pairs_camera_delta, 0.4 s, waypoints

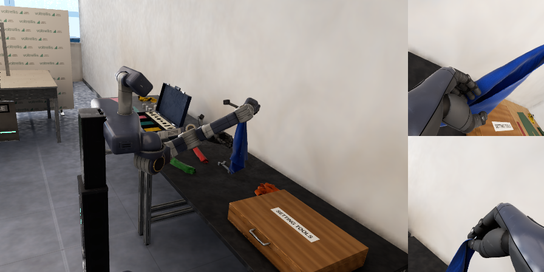R 219 -129 1693, -2 34 94, 50 -81 30, 0, tips 14 40 125, 21 51 126, 4 48 126, -13 47 121, -28 48 110. L 131 33 1799, 48 44 -76, -87 11 -49, 31, tips 15 -24 124, 21 -70 125, 4 -70 126, -13 -70 121, -27 -72 109. Base. Camera 1799, 8 -93 -35

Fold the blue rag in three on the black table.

R: position x=+0 y=+0 z=+0 rotation rx=+0.0 ry=+0.0 rz=+0.0 thumb thumb_x=+3 thumb_y=+23 thumb_z=-10 index index_x=-2 index_y=-14 index_z=-6 middle middle_x=+1 middle_y=-7 middle_z=-4 ring ring_x=+0 ring_y=+0 ring_z=+0 little little_x=+0 little_y=+0 little_z=+0 | L: position x=+15 y=+9 z=-28 rotation rx=-0.6 ry=+3.3 rz=+1.0 grip=+1 thumb thumb_x=+0 thumb_y=+0 thumb_z=+0 index index_x=+0 index_y=+0 index_z=+0 middle middle_x=+0 middle_y=+0 middle_z=+0 ring ring_x=+0 ring_y=+0 ring_z=+0 little little_x=+0 little_y=+0 little_z=+0 | base forward=+0 left=+0 turn_left=+0.0
